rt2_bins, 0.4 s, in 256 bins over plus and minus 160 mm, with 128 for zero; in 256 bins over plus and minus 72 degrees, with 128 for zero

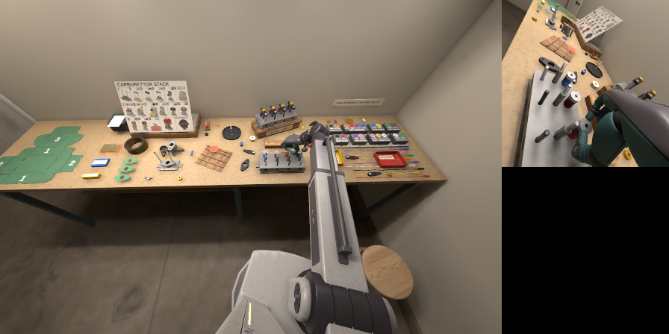R 687 204 940, 0 0 -100, 32 95 0, 4, tips 18 29 105, 18 64 105, 7 33 70, -8 28 64, -17 31 56. Base. Camera 22 196 1678, 54 19 -82, 34 -94 0

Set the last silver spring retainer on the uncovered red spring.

0 128 128 122 128 128 128 255 128 128 128 128 128 128 128 128 128 128 128 128 128 128 128 128 128 128
